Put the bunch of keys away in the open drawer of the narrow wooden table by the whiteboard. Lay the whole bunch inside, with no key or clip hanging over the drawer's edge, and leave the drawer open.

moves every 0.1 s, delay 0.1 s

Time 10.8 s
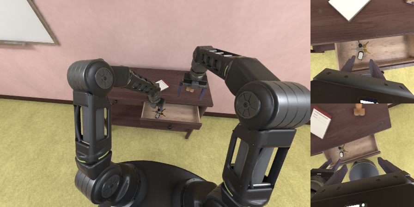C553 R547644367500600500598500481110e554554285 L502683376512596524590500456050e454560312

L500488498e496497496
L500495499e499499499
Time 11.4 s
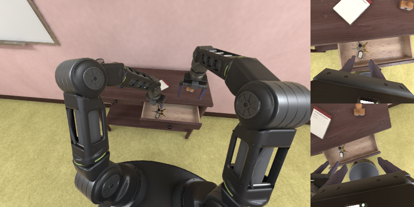C553 R547644367500600500598500481110e554554285 L502677375511597523590500457050e451557309

hold
hold
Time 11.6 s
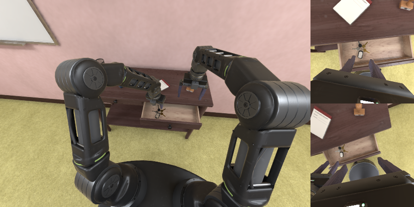C553 R547644367500600500598500481110e554554285 L502677375511597523590500457050e451557309

hold
hold
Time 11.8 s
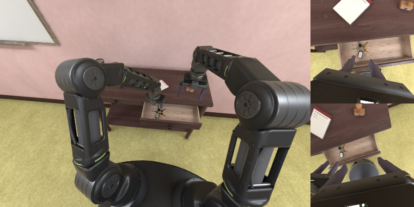C553 R547644367500600500598500481110e554554285 L502677375511597523590500457050e451557309

done
